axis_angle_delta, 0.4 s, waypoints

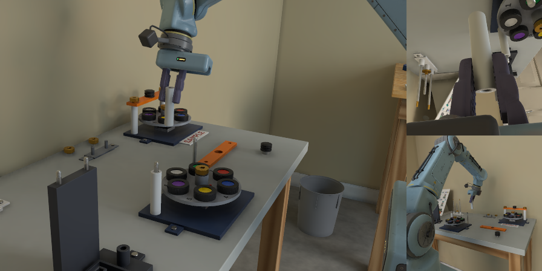R 624 173 175, -4 40 -92, -99 -15 -2, 16. Base. Camera 224 867 367, 39 -86 -32, -90 -43 5

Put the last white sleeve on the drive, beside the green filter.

position: -6.3 0.6 -0.7; rotation: -0.01 0.03 1.00 20.1; gripper: 0.9
base: 0.0 0.0 0.0
